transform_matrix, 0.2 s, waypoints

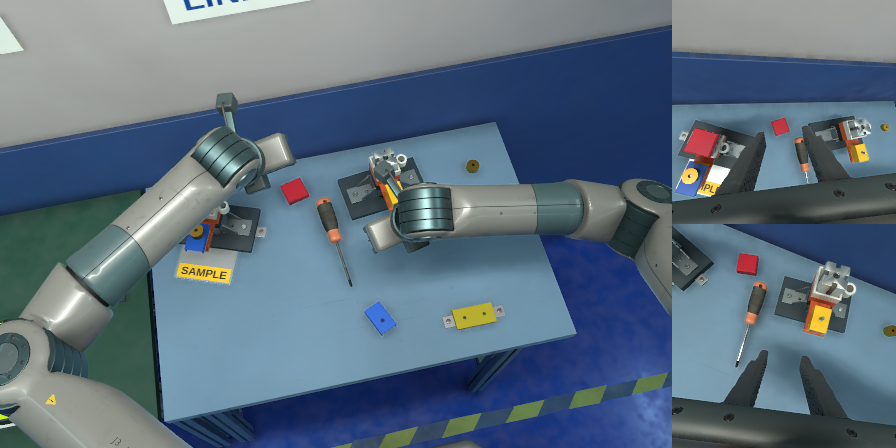R 593 44 109, 33 5 -94, 21 -98 2, 49. L 720 228 211, 46 -21 -87, 3 -97 25, 56. Base. Camera 154 213 1123, 43 -7 -90, -22 -98 -3
right matrix: 0.920 0.214 0.329 0.593 0.208 -0.977 0.052 0.044 0.332 0.020 -0.943 0.109; gripper: 0.049
left matrix: 0.890 0.030 0.456 0.720 0.140 -0.968 -0.210 0.228 0.435 0.250 -0.865 0.211; gripper: 0.056
base: 0.000 0.000 0.000

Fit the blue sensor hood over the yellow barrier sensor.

right matrix: 0.939 0.301 0.166 0.533 0.300 -0.953 0.032 0.066 0.168 0.020 -0.986 0.080
left matrix: 0.865 -0.181 0.468 0.721 -0.049 -0.958 -0.281 0.242 0.500 0.220 -0.838 0.209
